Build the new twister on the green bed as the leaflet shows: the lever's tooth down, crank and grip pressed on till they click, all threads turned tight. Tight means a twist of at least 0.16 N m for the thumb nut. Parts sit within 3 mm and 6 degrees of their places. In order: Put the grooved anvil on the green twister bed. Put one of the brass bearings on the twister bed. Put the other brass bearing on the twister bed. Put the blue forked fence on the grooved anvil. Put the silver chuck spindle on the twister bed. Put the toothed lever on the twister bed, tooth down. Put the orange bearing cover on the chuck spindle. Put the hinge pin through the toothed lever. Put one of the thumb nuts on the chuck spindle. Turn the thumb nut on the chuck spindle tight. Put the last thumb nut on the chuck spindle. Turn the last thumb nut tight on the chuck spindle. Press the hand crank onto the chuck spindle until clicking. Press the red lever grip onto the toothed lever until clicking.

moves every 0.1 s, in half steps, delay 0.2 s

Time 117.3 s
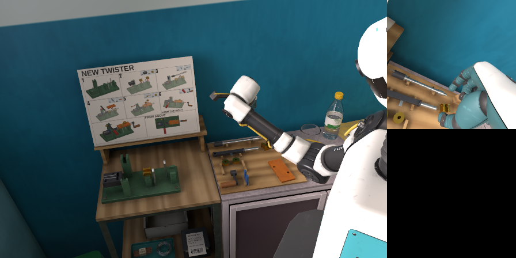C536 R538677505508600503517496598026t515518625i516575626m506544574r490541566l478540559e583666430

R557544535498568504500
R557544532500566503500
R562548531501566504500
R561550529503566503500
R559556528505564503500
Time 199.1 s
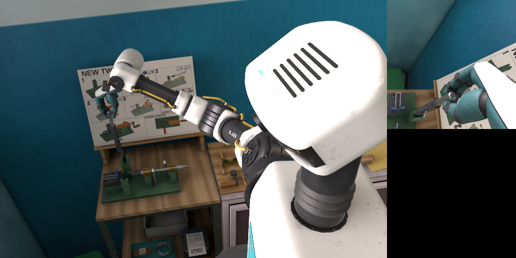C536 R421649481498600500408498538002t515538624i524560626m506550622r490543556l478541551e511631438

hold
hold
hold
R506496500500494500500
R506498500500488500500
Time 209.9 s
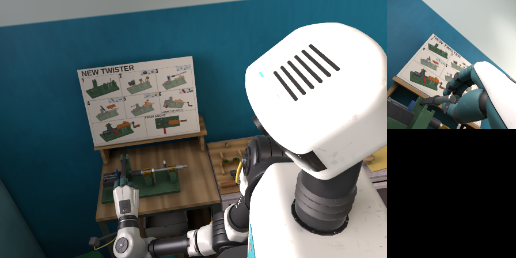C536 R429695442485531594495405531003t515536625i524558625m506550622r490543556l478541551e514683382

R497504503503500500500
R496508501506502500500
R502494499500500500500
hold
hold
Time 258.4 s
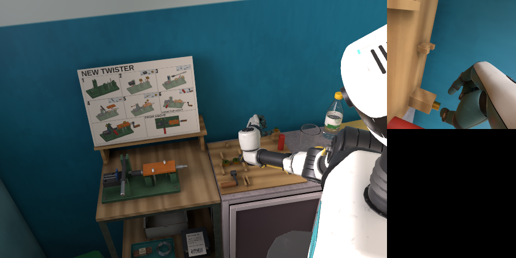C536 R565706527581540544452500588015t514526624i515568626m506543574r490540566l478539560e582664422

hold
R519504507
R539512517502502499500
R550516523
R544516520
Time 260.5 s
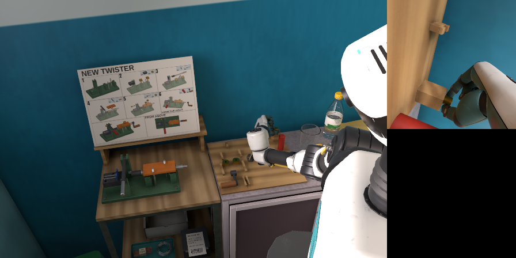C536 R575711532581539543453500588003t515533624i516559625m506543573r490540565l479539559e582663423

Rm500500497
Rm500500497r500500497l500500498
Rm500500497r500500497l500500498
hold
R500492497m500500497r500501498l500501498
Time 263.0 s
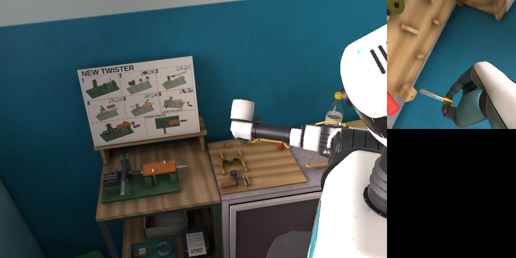C536 R547684513572547551430550552003t515533624i516558625m507545563r490543556l478542550e594649432

R436482442461456489500
R446484451467460489500
R467488468479474494500
hold
hold
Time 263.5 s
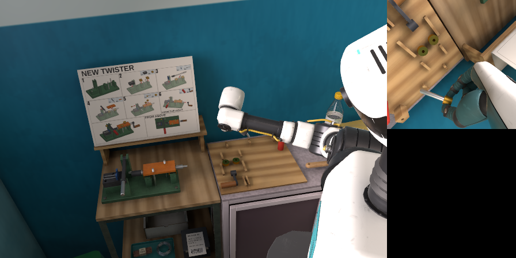C536 R533681501559557558425566511003t515533624i516558625m507545563r490543556l478542550e589649433

hold
hold
hold
B501498506
B504495516
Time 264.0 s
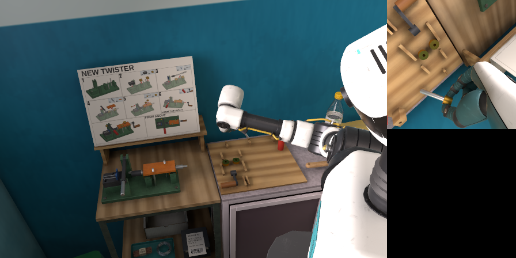C536 R532681500557558558425566509003t515533624i516558625m507545563r490543556l478542550e588649433

B507492528
R496500501499500498500 B510489539
B513486549
R494500500 B516483557
B518481565
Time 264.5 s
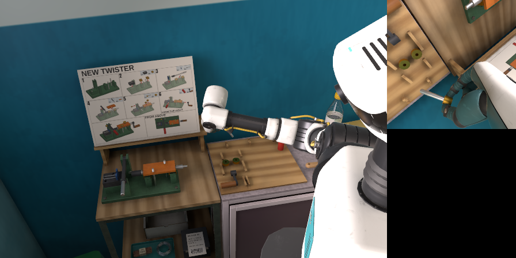C536 R514681501552558563425566501003t515533624i516558625m507545563r490543556l478542550e578649439

B519480573
B520479576
B521478579
B521477580
B521478579
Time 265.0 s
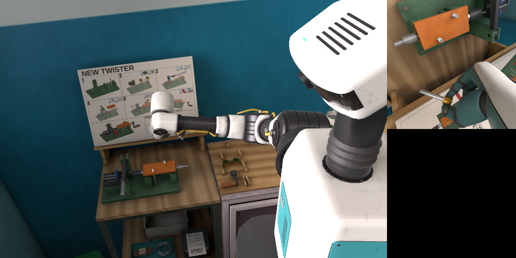C536 R463681497534558574427566482003t515533624i516558625m507545563r490543556l478542550e542650452

B521479576
B520480572
B517481565
Ri503485494 B515483557
B512486549
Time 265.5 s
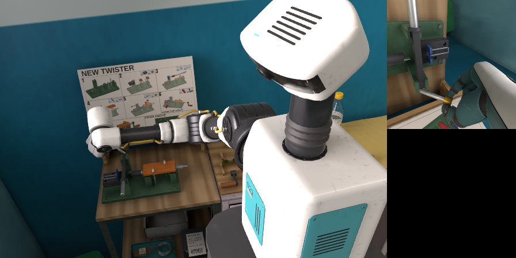C536 R406681475510558581436566461003t515533624i516558625m507545563r490543556l478542550e492650456

B510489539
B507492528
B504495516
hold
hold
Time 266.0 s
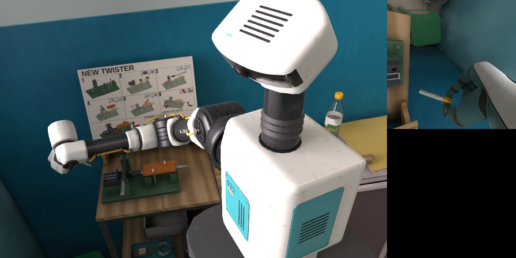C536 R385681461500558582441566453003t515533624i517558625m507545563r490543556l478542550e474650453

hold
hold
Rt503516494
hold
hold
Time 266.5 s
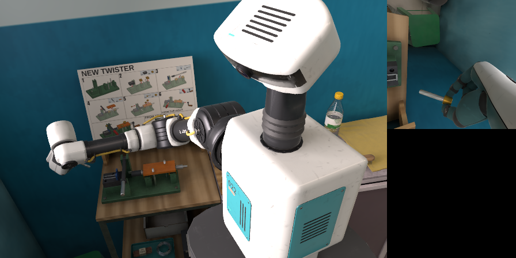C536 R385681460499558582441566453003t515533624i517558625m507545563r490543556l478542550e472650453

hold
hold
R506508516493498480500
R511522533486496459500
R516530545479492446500
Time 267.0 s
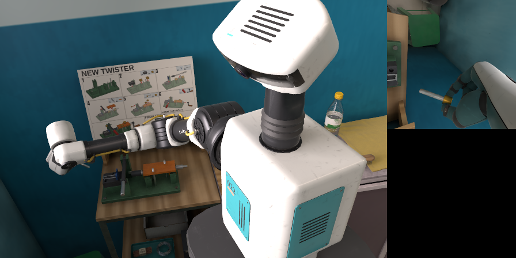C536 R385681461500558581442566453003t516534623i517559625m507545563r490543556l478542550e472650453

R521532545476488446500
R530530546476482446500
R538532544476480449500
R548534540476478452500
R553536536476476455500
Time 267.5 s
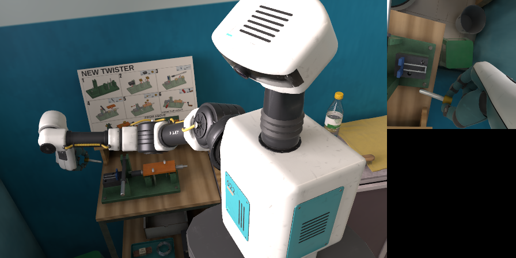C536 R391690472521567571480574436003t516534623i517559625m507545563r490543556l478542550e462648445

R548538527481480466500
R539540517487486477500
R524526509495492488500
hold
hold
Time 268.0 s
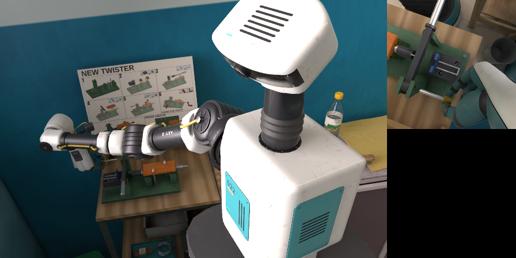C536 R401701479531570564512564424003t516534623i517559625m507545563r490543556l478542550e453646437

R506494498
hold
hold
R507494499501502502500
R510494499501504504500
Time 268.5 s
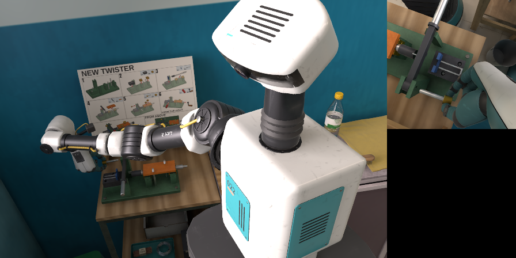C536 R402701479531570564513563424003t516534623i517559625m507545563r490543556l478542550e452646436

R511492501501504504500
R511492501501504504500
hold
hold
hold
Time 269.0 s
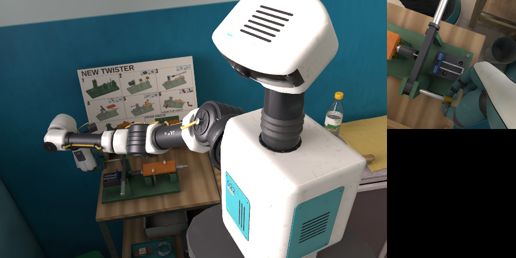C536 R403701480531570564509565424003t516534623i517559625m507545563r490543556l478542550e455647440

hold
hold
hold
R507496496
hold
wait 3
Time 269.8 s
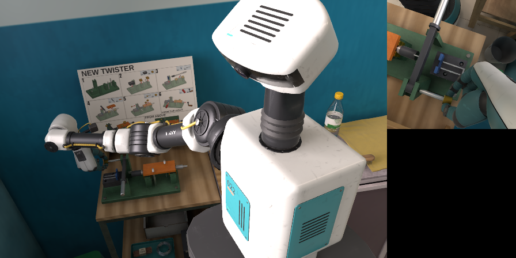C536 R403701480531571564509564424003t516534623i517559625m507545563r490543556l478542550e456647441

R506494498
R507494499
R510496499
R510496499
R510494499
R510494499
R506496498
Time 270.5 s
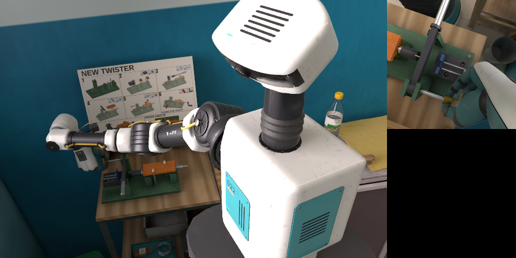C536 R404701480531571564509565424003t515534623i517559625m507545563r490543556l478542550e458647442

Rt504515495i502484494
hold
R504494499
hold
hold
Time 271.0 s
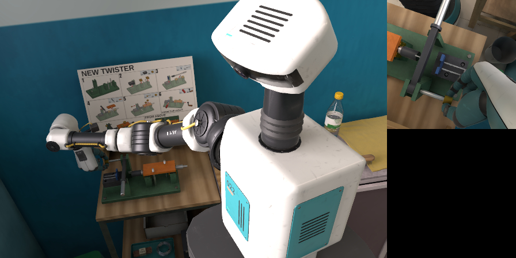C536 R404701480531571564509565424003t515534623i516559625m507545563r490543556l478542550e458647442

hold
R502496496
R499496496
R499498496
hold
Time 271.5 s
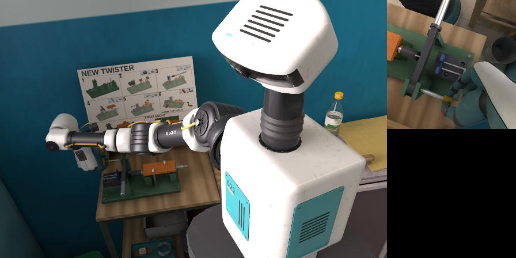C536 R404701480531571564509564424003t517534623i516559625m507545563r490543556l478542550e457647442

R505498496
R506498498
hold
R506496498
Rt500515495
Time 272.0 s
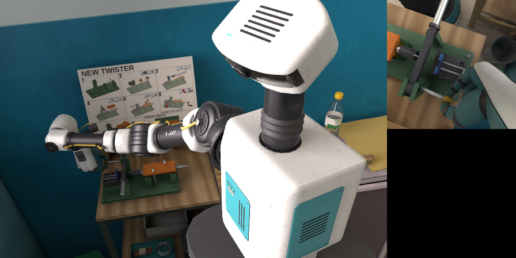C536 R403701480531571564509564424003t517534623i516559625m507545563r490543556l478542550e457647441

hold
hold
R504494499
hold
R504494499
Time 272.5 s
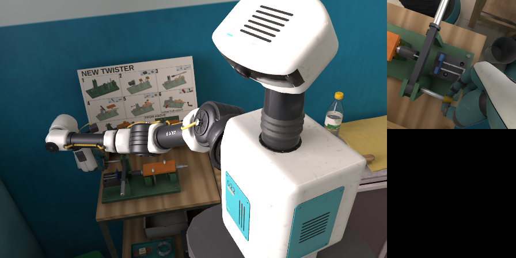C536 R403701480531571564509564424003t516534623i516559625m507545563r490543556l478542550e457647441

hold
hold
R504494499
R503492500
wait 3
R506496498
hold
R507496499
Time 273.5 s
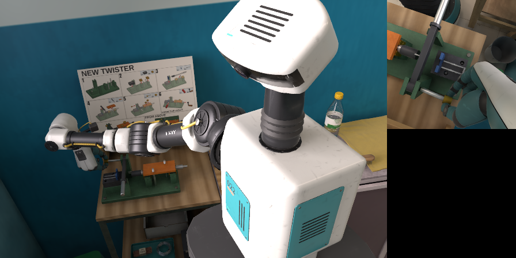C536 R403701480531571564509564424003t516534623i516559625m507545563r490543556l478542550e456647441

R509496498
hold
R509494498
R507494499
R509496498
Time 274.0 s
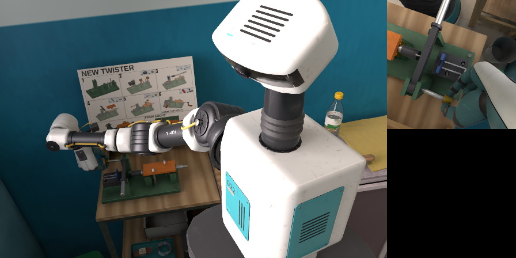C536 R404701480531571564509565424003t516534623i516559625m507545563r490543556l478542550e458647442

R509496498
R509496498
R509496498
R509496498
R510494499
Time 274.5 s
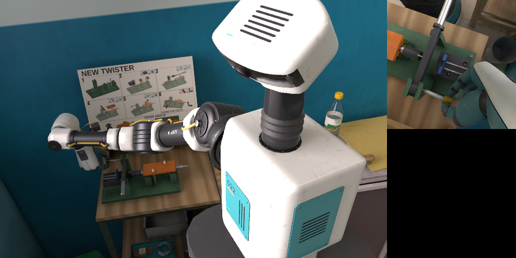C536 R405701481531571564509565424003t516534623i516559625m507545563r490543556l478542550e459647444

R510494499
R511496498
R511496498
R514496498
R514496498
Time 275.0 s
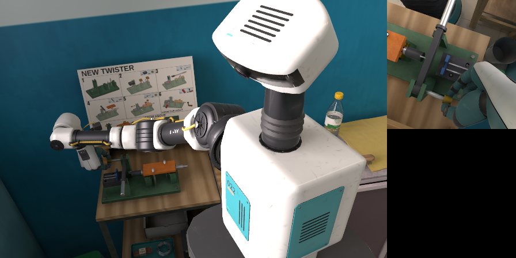C536 R407701481531570564509565424003t516534623i516559625m507545563r490543556l478542550e462647446

R514496498
R513496499
R513496499
R513496499t500515495i502483493
R511496498
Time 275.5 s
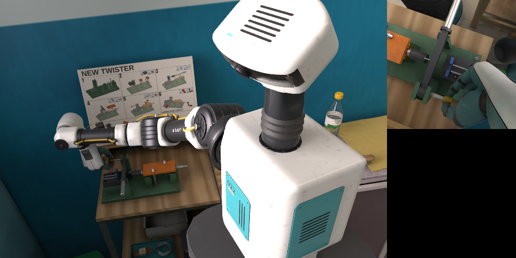C536 R409701481531571564509565424003t516534623i516559625m507545563r490543556l478542550e465646450

R511496498
R511496498
R513496499
R516496500
R516496500
